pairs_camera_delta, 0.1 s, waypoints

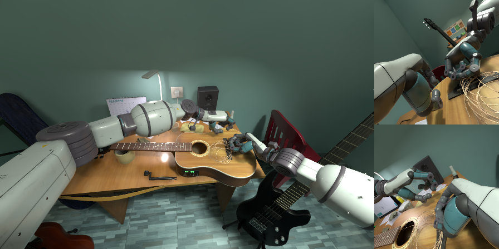R 213 101 694, -86 20 47, 27 -60 75, 0, tips 21 51 131, 28 63 134, 9 56 79. L 207 34 745, 50 63 59, -86 44 26, 5, tips 24 -40 133, 27 -76 135, 8 -54 93. Base. Head -6 40. Camera 636, 0 -76 -64

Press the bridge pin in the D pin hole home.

R: position x=+0 y=+5 z=+5 rotation rx=+0.2 ry=+0.1 rz=+0.0 thumb thumb_x=+6 thumb_y=+18 thumb_z=-9 index index_x=+4 index_y=-17 index_z=-10 middle middle_x=+0 middle_y=+0 middle_z=+0 | L: position x=+1 y=+0 z=+0 rotation rx=-0.4 ry=-0.1 rz=+0.1 grip=-1 thumb thumb_x=+0 thumb_y=-1 thumb_z=-1 index index_x=+0 index_y=+0 index_z=+0 middle middle_x=+0 middle_y=+0 middle_z=+0 | base forward=+0 left=+0 turn_left=+0.0 | head pan=-0.7 tilt=+0.0
